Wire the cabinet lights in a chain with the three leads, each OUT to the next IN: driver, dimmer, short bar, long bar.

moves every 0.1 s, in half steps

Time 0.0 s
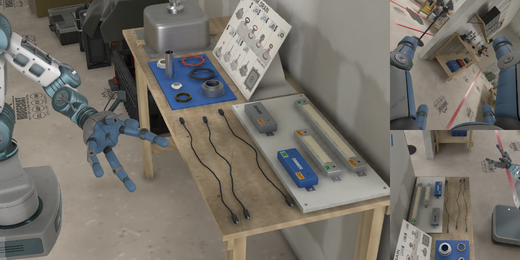C532 R460705541566513426426496433160t500407658i593500658m500593658r407500658e371652600

hold
R500494500
R500482500e500482500
R500466500e502464501
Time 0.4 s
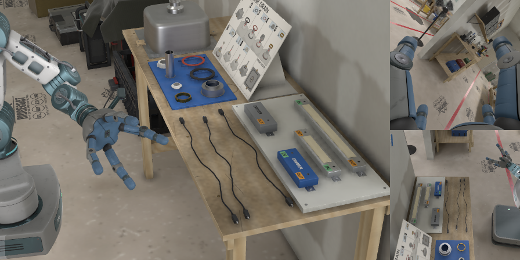C532 R460702541566513426426496433160t500407658i593500658m500593658r407500658e371651599

R500454500e498454499
R500446500e490454499
R500448500e492456500
R501458498e498458499
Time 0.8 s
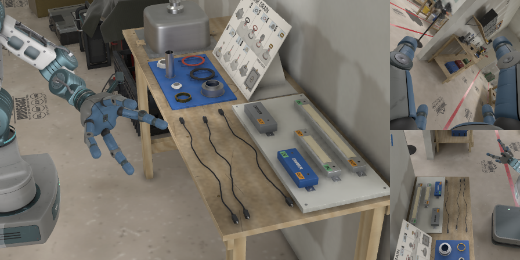C532 R460691541566513426426496433160t500407658i593500658m500593658r407500658e369641599

R501462498e502460499
R500460500e504460501
R500468500e510460503
Re514472502
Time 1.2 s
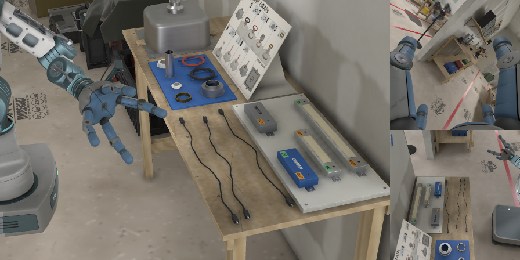C532 R460684541566513426426496433160t500407658i593500658m500593658r407500658e370632599

hold
R500500500
hold
hold
R500498500
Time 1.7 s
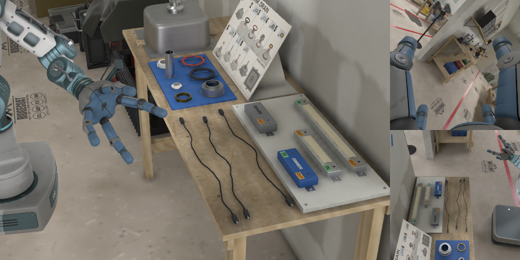C532 R460684541566513426426496433160t500407658i593500658m500593658r407500658e372631600

hold
hold
Re503496505
hold
hold
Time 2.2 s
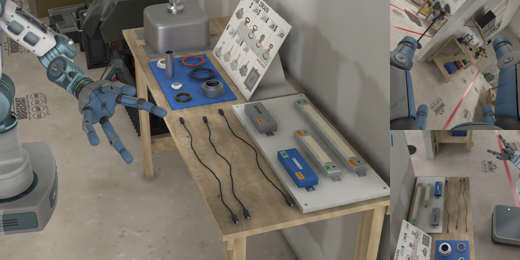C532 R460684541566513426426496433160t500407658i593500658m500593658r407500658e372631600

hold
hold
hold
B501500501
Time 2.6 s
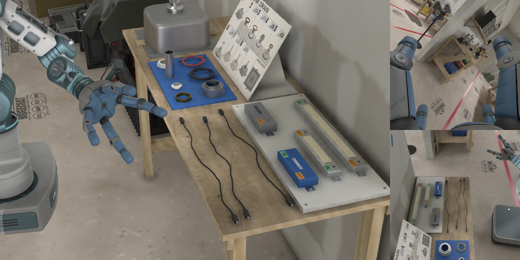C532 R460684541566513426426496433160t500407658i593500658m500593658r407500658e372631600

B504500507
B509500518
B514500530
B520501541
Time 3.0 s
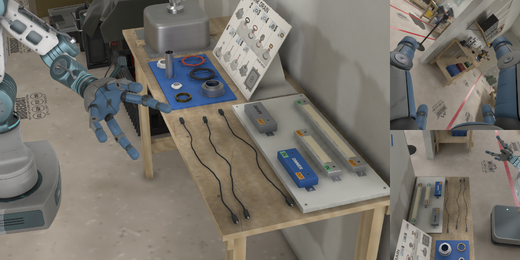C532 R464684547569513429429496430160t500407658i593500658m500593658r407500658e373631601

B526501551
R501500502 B530502559
B533502565
B536502570
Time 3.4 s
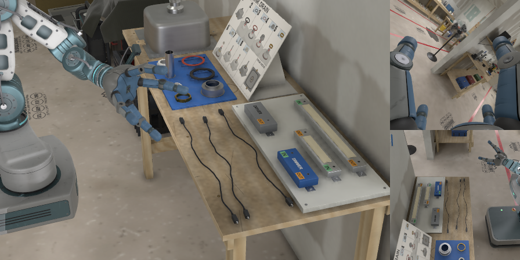C532 R477684568581513443443496418160t500407658i593500658m500593658r407500658e378631606

B538503573
B539503576
B538503574
B537503571
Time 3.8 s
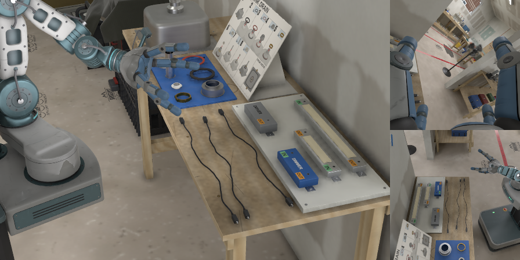C532 R488684599592513463463496407160t500407658i593500658m500593658r407500658e383631612

R500500500 B535503569
B533502563
B529502555
B525502547
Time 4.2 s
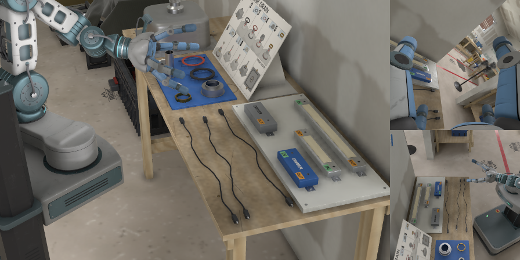C532 R492684627597513482482496402160t500407658i593500658m500593658r407500658e386631619

B520501537
R501500498 B514501525
B508501515
B505501507
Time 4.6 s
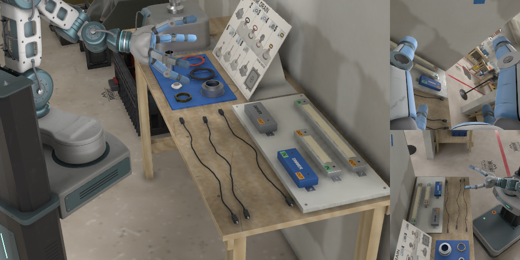C532 R492684639599513491491496400160t500407658i593500658m500593658r407500658e387631623

B511501502
R502500499 B526501501
B541501498
R505502506 B549500495
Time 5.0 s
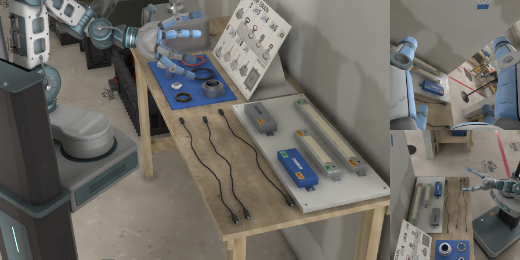C532 R498684648599513492492496400160t500407658i593500658m500593658r407500658e393631630

B549500495
B543500497
B532500498
B517500497
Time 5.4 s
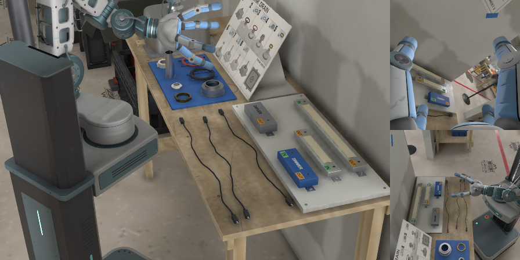C532 R510684663599513491492496400160t500407658i593500658m500593658r407500658e405631645

hold
hold
hold
hold
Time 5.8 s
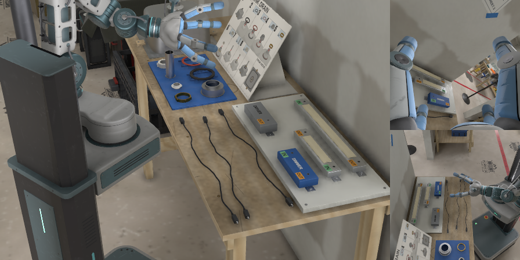C532 R511684663599513490491496400160t500407658i593500658m500593658r407500658e406631646

hold
hold
hold
hold
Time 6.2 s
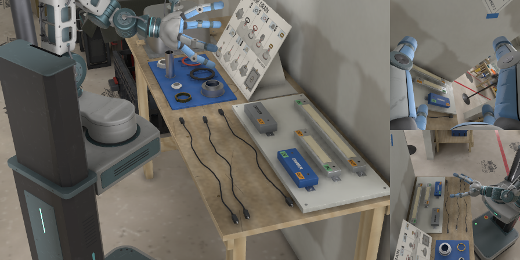C532 R511684663599513491491496400160t500407658i593500658m500593658r407500658e406631646

hold
R505504510491494508500t500508500i492500500m500492500r508500500
R512510522483488516500t500512500i488500500m500488500r512500500
R516516530473482521500t500511500i489500500m500489500r511500500e489500474
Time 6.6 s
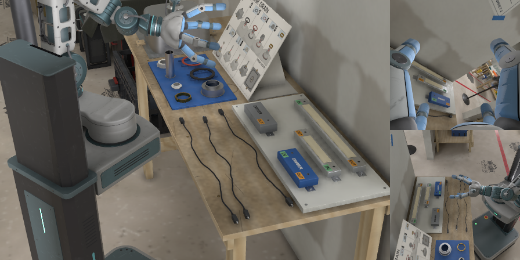C532 R512685665598518494496490401153t500414658i586500658m500586658r414500658e405630644

R517522532467476526500t500511499i490500499m500490499r510500499e490500472
R516526530467470528500t500511500i489500500m500489500r511500500
R517528532465468527500t500511500i489500500m500489500r511500500
R516530530465464525500t500512500i489500500m500489500r511500500
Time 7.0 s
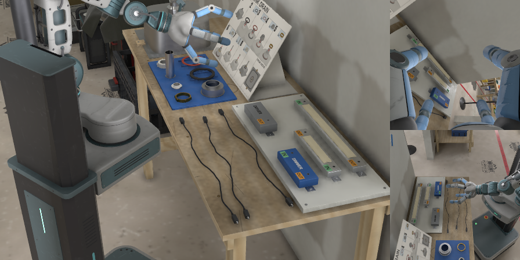C532 R516691673593536506519466408125t500429658i573500658m500573658r427500658e404630640

R515532527465462525500t500511500i489500500m500489500r511500500
R514534523468460522500t500511500i489500500m500489500r511500500e511500512
R514536523468460522500t500512500i489500500m500489500r511500500e518500524
R514538523471458520500t500512500i489500500m500489500r511500500e528500531
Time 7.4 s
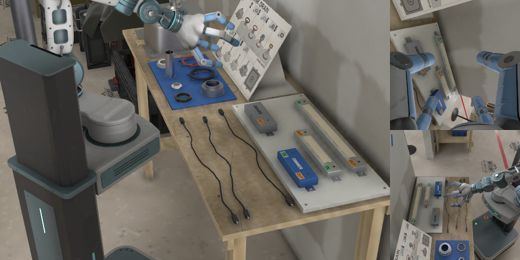C532 R519699679582554519549451428098t500443658i560500658m500560658r440500658e406630643

R515540521471454519500t500512500i488500500m500488500r512500500e540502535
R515542519474454517500t500512500i488500500m500488500r512500500e550502536
R515542519476452516500t500512500i488500500m500488500r512500500e561502535
R513542519479450515500t500513500i487500500m500487500r513500500e570504531
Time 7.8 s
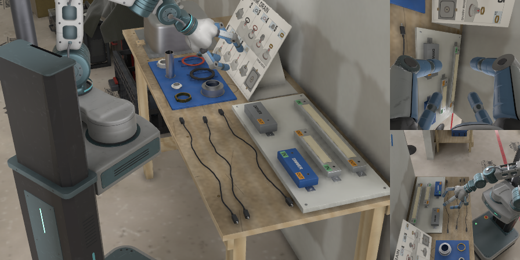C532 R521708683565569532575448460068t500459658i546500658m500546658r454500658e416630650

R513544519479450515500t500511500i487500500m500487500r513500500e577506527
R513546519481450513500t500506500i487500500m500487500r513500500e585506523
R515548519484448512500t500505498i493500498m500493498r507500498e590508519
R513548519488446511500t500516494i477500491m500477491r523500491e595512512
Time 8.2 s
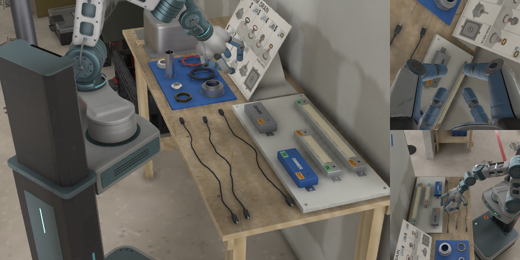C532 R523718688544580541588452498043t500469657i532500658m500532658r468500658e433632655

R513548519491446510500t500505498i492500497m500492497r508500497
R514550517491446508500t500509496i483500493m500483493r517500493
R512554516494446507500t500491503i509500504m500509504r491500504
R512556516498446506500
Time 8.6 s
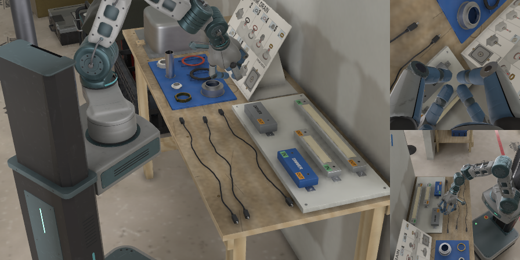C532 R525729692520585549583459537020t500478654i518500652m500518652r482500652e454637656

R512556516500446506500t500492504
R512560516502446507500
R511564518505446506500i502500501m500502501r498500501
R507566517507450504500
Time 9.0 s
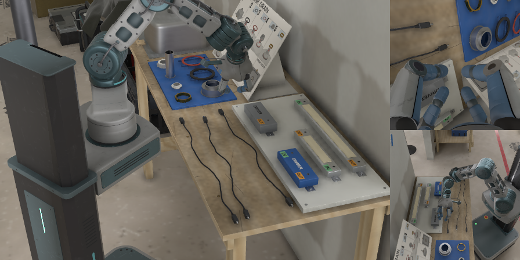C532 R527742696495585553564462567040t500470658i529500657m500529657r471500657e476647655

R506566514510456503500
R503560511506472502500
R502550509502490501500
R498528506
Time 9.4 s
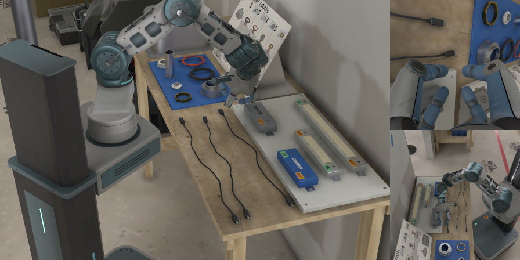C532 R528755698481582554548460578040t500470658i530500657m500530657r470500657e489658655

R500508500500500500500
hold
hold
R486502511502500501500
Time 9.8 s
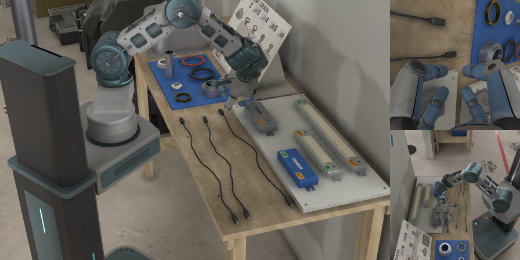C532 R528756698481582554548460578040t500470658i530500657m500530657r470500657e490658655

R471504519506500502500e487506502
R464510523511500503500
R465518521515498505500
R472526517515498505500
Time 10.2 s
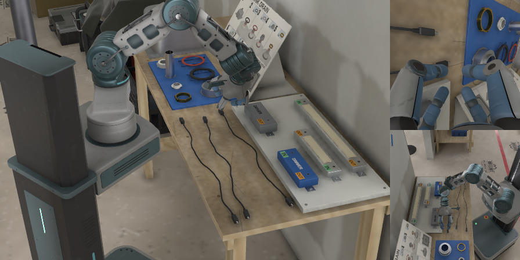C532 R521758703479577560548455575040t500470658i530500657m500530657r470500657e488660654

R479530513511498505500
R485528508507500504500
R494524505
R498520499
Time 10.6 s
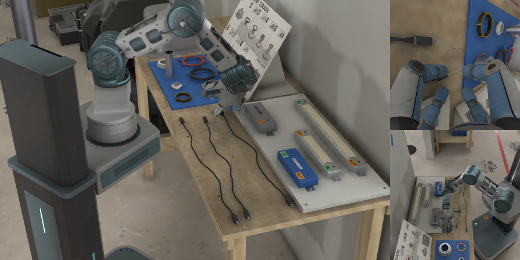C532 R518764705477573564549452572040t500470658i530500657m500530657r470500657e491665653

R500516500
R494512498
R490510497
R493510496
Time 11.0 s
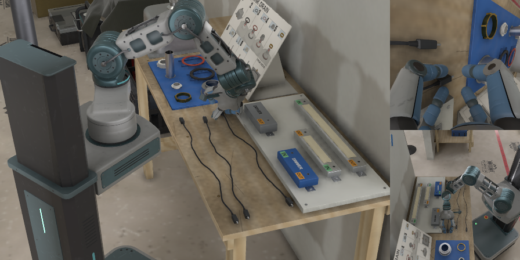C532 R517767705477573564549452572040t500471658i530500657m500530657r471500657e492666653

R499510498
hold
R500508500t500497501r497500501
Rt500496501
Rt500495501r496500502
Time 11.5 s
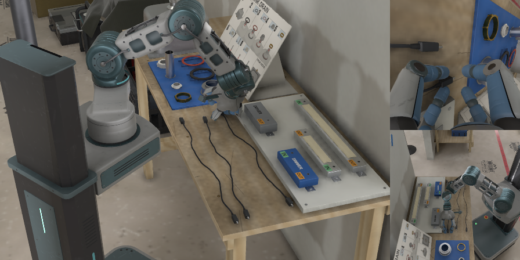C532 R516767704477573564549452572037t500473656i530500657m500530657r473500656e492667653

Rt500502501i495500500m500495500r501500501
R501510498r502500501
R503512497t500502501i495500500m500495500r502500501
R503510497t500503501i495500500m500495500r502500501
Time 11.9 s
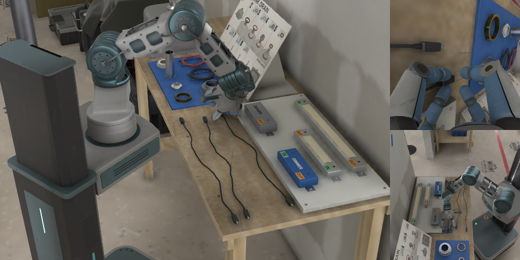C532 R516768704477573564549452572027t500478656i525500657m500525657r478500656e492667653

R501508498500500500500t500502501i495500500m500495500r501500501
Rt500497501i499500500m500499500r497500501
Rt500509495i481500490m500481490r516500492
Rt500521487i465500476m500465476r533500478
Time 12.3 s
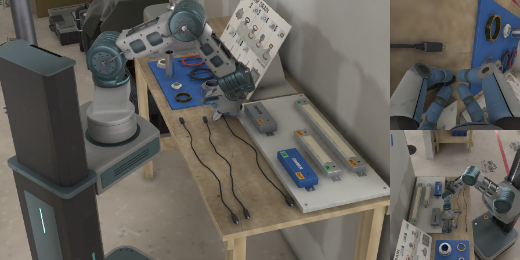C532 R516769704477573564549452572012t500482655i513500653m500513653r482500655e492667653

Rt500528481i459500466m500459466r542500467
Rt500528480r541500465
R502498501t500526483i471500475m500471475r538500469
R502484499499498498500t500526482i470500474m500470474r539500468
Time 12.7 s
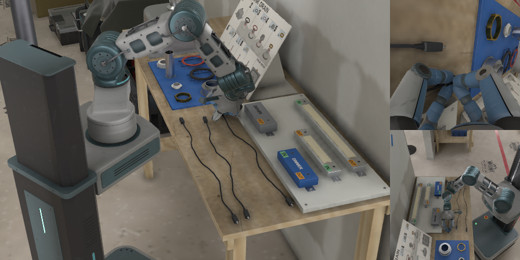C532 R517768704477573564549452573006t500483654i508500650m500508650r483500654e492667653

R506466495497498491500t500526483
R511454491493496481500t500521487i476500482m500476482r533500476
R517450486488494469500t500516491i483500488m500483488r526500483
R524452482484492462500t500511495i490500494m500490494r519500489
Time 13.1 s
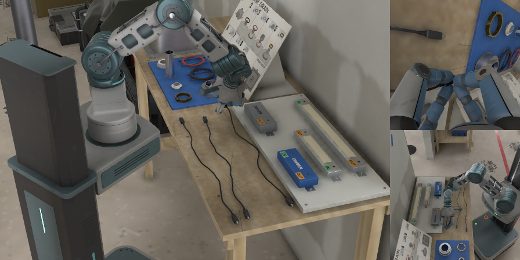C532 R520759701488580558538449577007t500482654i509500651m500509651r483500654e484659654

R525456480480490461500t500512494i488500493m500488493r520500488
R530462478477488460500t500511495i490500494m500490494r518500490
R530468478475488459500t500515492i485500490m500485490r523500486e433470515
R530472476474488461500t500518489i480500485m500480485r528500481e436476512
